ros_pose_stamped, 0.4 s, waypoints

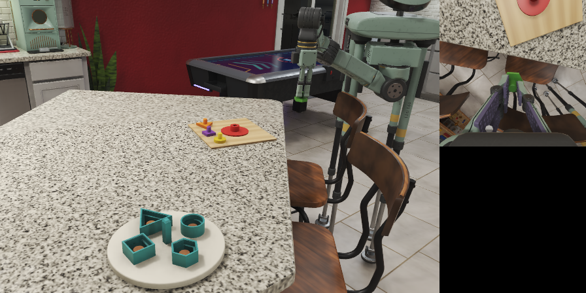R 669 -380 185, 0 0 -100, -96 -28 0, 14. Base. Camera 2022 -386 514, -90 -19 -38, -22 98 2
pose: {position: {x: 0.6695, y: -0.3796, z: 0.1850}, orientation: {x: -0.800, y: 0.600, z: 0.001, w: 0.000}}
gripper: {position: 0.0140}
base: {forward: 0.0000, left: 0.0000, turn_left: 0.000}

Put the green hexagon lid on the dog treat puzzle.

pose: {position: {x: 0.6686, y: -0.3806, z: 0.1852}, orientation: {x: -0.799, y: 0.601, z: 0.001, w: 0.003}}
gripper: {position: 0.0082}
base: {forward: 0.0022, left: 0.0194, turn_left: 0.064}
